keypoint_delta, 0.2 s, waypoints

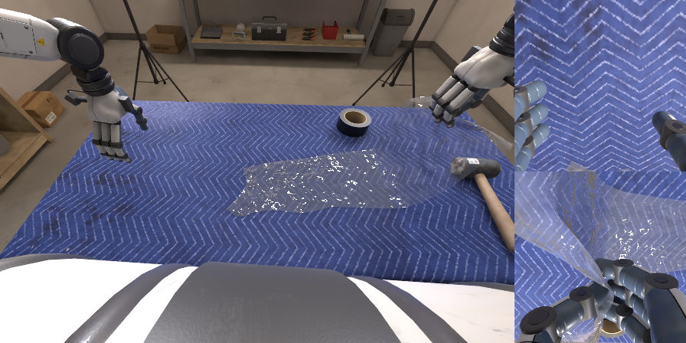R 445 327 422, -8 100 -1, -98 -8 -16, 0, tips 0 -2 142, 23 2 144, 0 14 148, -23 2 144. L -330 403 420, 0 100 0, 21 1 98, 100, tips 0 60 145, 23 -58 146, 0 -58 146, -23 -58 146. Camera 579, 0 79 62, 100 0 0

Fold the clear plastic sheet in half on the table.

R454491500493501499485498497t500508496i500500500m500489495r500498499 L500500500t500500500i500500501m500500501r500500501
